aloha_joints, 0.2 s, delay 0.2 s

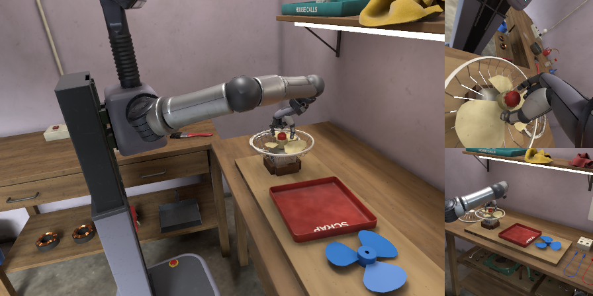R joints 113 41 56 70 149 86 75, 504 -165 157, 0 0 -100, -53 85 0, 37, tips 13 5 104, 12 73 105, 5 37 62, -9 34 55. Torso joints 736. Camera -14 -981 588, 30 85 -44, 92 -38 -9
[1.964, 0.711, 0.971, 1.229, 2.605, 1.506, 1.316, 0.46, 0.013, 0.005, 0.104, 0.012, 0.073, 0.105, 0.005, 0.037, 0.062, -0.009, 0.034, 0.055, 0.736]

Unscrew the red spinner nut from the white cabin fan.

[2.214, 0.985, 0.786, 1.699, 2.417, 0.848, 2.210, 0.47, 0.013, 0.004, 0.105, 0.012, 0.074, 0.105, 0.005, 0.037, 0.062, -0.009, 0.034, 0.055, 0.736]
